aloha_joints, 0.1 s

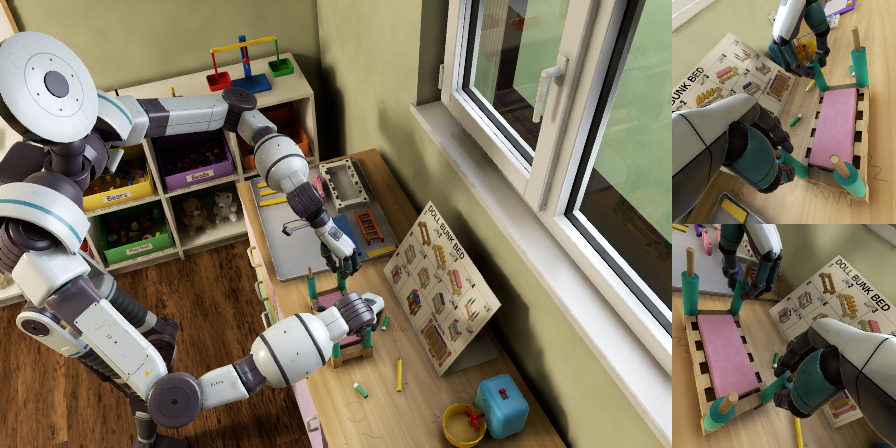R joints 70 32 -51 80 74 -65 -34, 796 -103 131, -2 0 -100, 43 90 -1, 15, tips 21 39 152, 34 75 154, 8 75 153. L joints 80 47 -79 107 43 -54 40, 710 105 133, 1 1 -100, -88 47 0, 15, tips 23 -40 152, 33 -75 154, 8 -76 154. Torso joints 496. Base. Camera 843 -1106 1564, -8 70 -71, 100 6 -5
[1.400, 0.813, -1.378, 1.861, 0.758, -0.951, 0.690, 0.12, 0.023, -0.040, 0.152, 0.033, -0.075, 0.154, 0.008, -0.076, 0.154, 1.226, 0.555, -0.892, 1.394, 1.293, -1.142, -0.585, 0.13, 0.021, 0.039, 0.152, 0.034, 0.075, 0.154, 0.008, 0.075, 0.153, 0.496, 0.000, 0.000, 0.000]

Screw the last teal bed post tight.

[1.488, 0.834, -1.469, 1.785, 1.092, -0.763, 0.222, 0.00, 0.022, -0.055, 0.148, 0.032, -0.070, 0.153, 0.008, -0.068, 0.151, 1.178, 0.587, -0.886, 1.520, 1.052, -1.067, -0.160, 0.00, 0.024, 0.050, 0.149, 0.033, 0.068, 0.152, 0.008, 0.070, 0.151, 0.496, 0.000, 0.000, 0.000]
